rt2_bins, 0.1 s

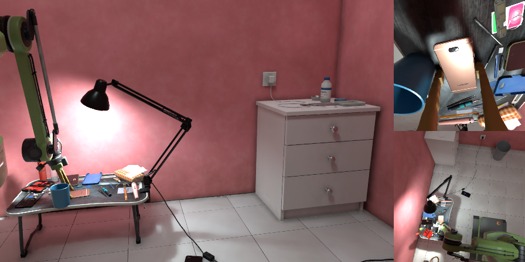R 149 718 260, 26 4 -96, -14 99 0, 77. Camera 491 -724 859, 18 96 -23, 98 -18 -2

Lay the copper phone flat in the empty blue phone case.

0 128 128 129 128 128 128 69
